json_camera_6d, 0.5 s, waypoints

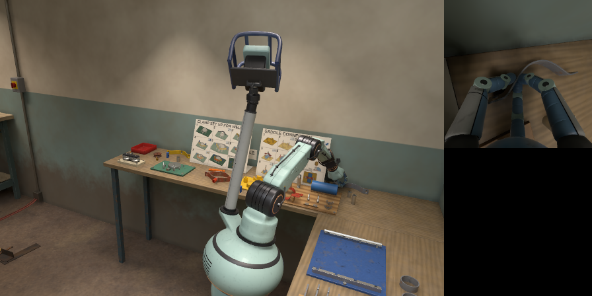R 715 215 1944, 54 67 51, 44 29 -85, 0, tips 0 -13 146, 6 3 146, -5 1 146. Base. Camera 1685, 3 -95 -32
{"arm": {"position": [0.715, 0.215, 1.944], "rotation": [0.717, -0.685, 0.132, 0.438, 0.294, -0.850], "gripper": 0.000, "thumb": [0.000, -0.013, 0.146], "index": [0.006, 0.003, 0.146], "middle": [-0.005, 0.001, 0.146]}, "base": [0.000, 0.000, 0.000]}

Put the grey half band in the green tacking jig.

{"arm": {"position": [0.715, 0.191, 1.935], "rotation": [0.714, -0.689, 0.122, 0.437, 0.303, -0.847], "gripper": 0.023, "thumb": [0.000, 0.008, 0.133], "index": [-0.021, -0.012, 0.123], "middle": [0.023, -0.013, 0.122]}, "base": [0.000, 0.000, 0.000]}
